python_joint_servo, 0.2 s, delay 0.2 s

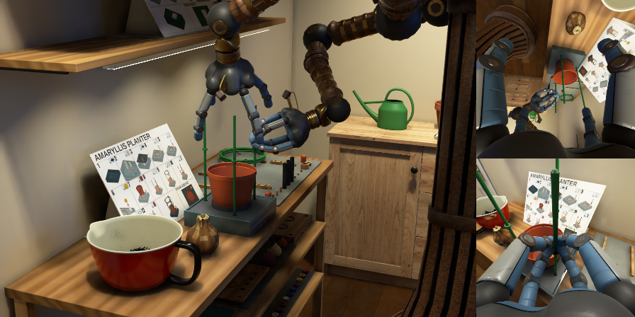R joints 4 77 -128 121 -14 -83 -112, 515 240 244, 74 58 -34, 24 -71 -67, 3, tips 0 -12 177, 12 -1 177, 4 11 176, -11 -4 176. L joints 107 119 -110 119 136 -54 -129, 404 561 399, 13 -37 -92, 46 85 -28, 195, tips 0 110 179, 110 0 179, 0 -110 179, -110 0 179. Torso joints 494. Base. Camera -415 1949 775, 48 -83 -29, -86 -50 0
right.servo_j([0.062, 1.345, -2.235, 2.119, -0.253, -1.455, -1.961])
right.gripper.move(0.003)
right.move_thumb(0.000, -0.012, 0.177)
right.move_index(0.012, -0.001, 0.177)
right.move_middle(0.004, 0.011, 0.176)
right.move_ring(-0.011, -0.004, 0.176)
left.servo_j([1.873, 2.085, -1.927, 2.083, 2.371, -0.944, -2.260])
left.gripper.move(0.195)
left.move_thumb(0.000, 0.110, 0.179)
left.move_index(0.110, 0.000, 0.179)
left.move_middle(0.000, -0.110, 0.179)
left.move_ring(-0.110, 0.000, 0.179)
torso.move(0.494)
base.move(0.000, 0.000, 0.000)

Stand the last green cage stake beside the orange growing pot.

right.servo_j([0.053, 1.319, -2.258, 2.084, -0.277, -1.444, -1.945])
right.gripper.move(0.000)
right.move_thumb(0.000, 0.020, 0.152)
right.move_index(-0.033, 0.000, 0.134)
right.move_middle(0.000, -0.033, 0.135)
right.move_ring(0.032, 0.000, 0.135)
left.servo_j([1.870, 2.082, -1.929, 2.078, 2.371, -0.946, -2.261])
left.move_thumb(0.000, 0.109, 0.179)
left.move_middle(0.000, -0.109, 0.179)
